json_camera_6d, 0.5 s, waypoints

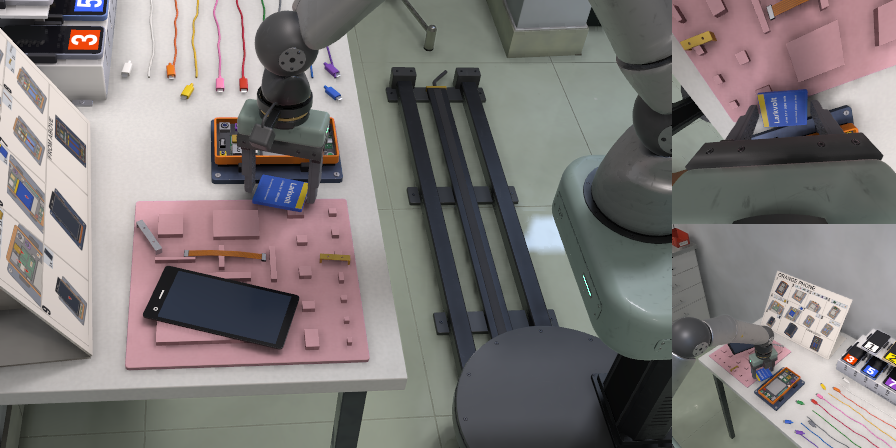R -74 -50 1281, -7 74 67, -98 -18 9, 75. Camera 918, 8 -69 -72
{"arm": {"position": [-0.074, -0.050, 1.281], "rotation": [-0.188, 0.647, -0.739, -0.980, -0.178, 0.093], "gripper": 0.075}}

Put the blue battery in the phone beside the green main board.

{"arm": {"position": [-0.074, -0.049, 1.281], "rotation": [-0.185, 0.656, -0.732, -0.980, -0.177, 0.090], "gripper": 0.066}}
